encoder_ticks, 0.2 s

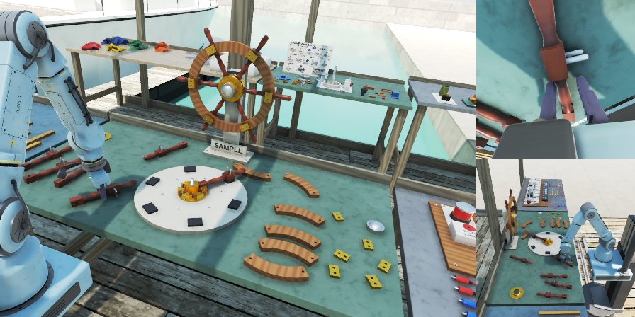R joints -24 31 -14 133 11 17 27, 431 71 26, 6 -4 -100, -55 -83 0, 30. Torso joints 525. Base. Camera -250 -608 651, 84 26 -48, 34 -94 8
1778,2401,1891,3560,2176,2240,2350,30,525,0,0,2048

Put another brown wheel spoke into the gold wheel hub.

1781,2404,1895,3560,2179,2234,2350,30,525,0,0,2048
